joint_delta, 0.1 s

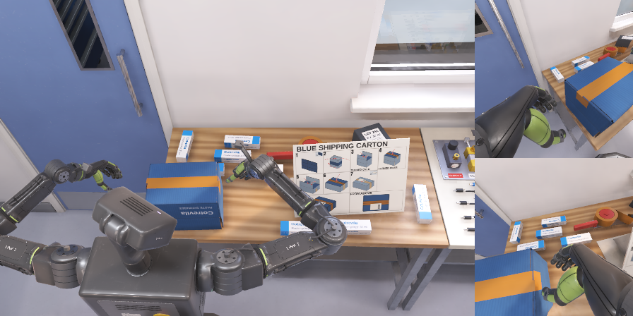R joints 65 64 -62 114 76 -63 89, 486 -186 1045, -6 70 -71, 86 -32 -39, 50, tips 15 15 124, 21 79 126, 4 79 125, -12 79 122, -28 82 109. L joints 58 77 -54 117 90 -54 37, 443 243 1052, -12 -45 -88, -98 17 5, 50, tips 15 -14 124, 21 -79 125, 4 -79 125, -12 -80 122, -28 -81 109. Torso joints 469. Base. Camera -433 -352 2331, 61 10 -79, 7 -100 -7

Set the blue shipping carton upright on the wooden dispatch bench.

R493498497498493507499500t500500500i500501499m500501500r500501500l500500500 L491482491519422509701499t500500500i500499500m500500500r500500500 B500500500
